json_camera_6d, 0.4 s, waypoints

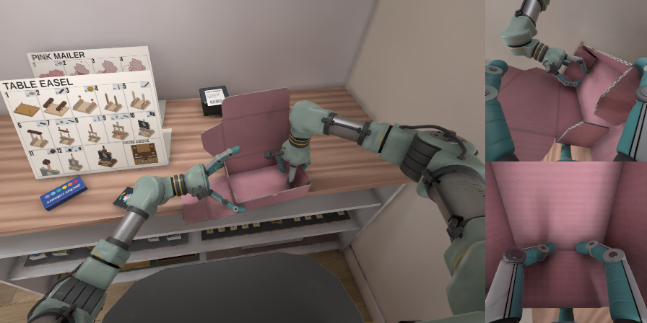R 160 40 767, -1 66 75, 23 -73 64, 40, tips 0 -28 146, 24 13 147, -24 14 147. L -15 34 664, 95 -19 24, 24 96 -18, 142, tips 0 103 132, 83 -48 138, -96 -55 128. Base. Head -8 49. Camera 1403, 0 -66 -75
{"right": {"position": [0.160, 0.040, 0.767], "rotation": [-0.973, -0.178, 0.144, 0.229, -0.732, 0.642], "gripper": 0.040, "thumb": [0.000, -0.028, 0.146], "index": [0.024, 0.013, 0.147], "middle": [-0.024, 0.014, 0.147]}, "left": {"position": [-0.015, 0.034, 0.664], "rotation": [0.192, -0.227, -0.955, 0.236, 0.955, -0.180], "gripper": 0.142, "thumb": [0.000, 0.103, 0.132], "index": [0.083, -0.048, 0.138], "middle": [-0.096, -0.055, 0.128]}, "base": [0.000, 0.000, 0.000], "head": [-0.139, 0.849]}

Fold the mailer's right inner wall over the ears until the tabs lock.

{"right": {"position": [0.160, 0.039, 0.767], "rotation": [-0.957, -0.223, 0.185, 0.289, -0.718, 0.633], "gripper": 0.038, "thumb": [0.000, -0.027, 0.147], "index": [0.024, 0.013, 0.147], "middle": [-0.021, 0.013, 0.146]}, "left": {"position": [-0.020, 0.025, 0.671], "rotation": [0.164, -0.215, -0.963, 0.189, 0.965, -0.183], "gripper": 0.110, "thumb": [0.000, 0.070, 0.146], "index": [0.044, -0.025, 0.150], "middle": [-0.057, -0.032, 0.150]}, "base": [0.000, 0.000, 0.000], "head": [-0.138, 0.848]}
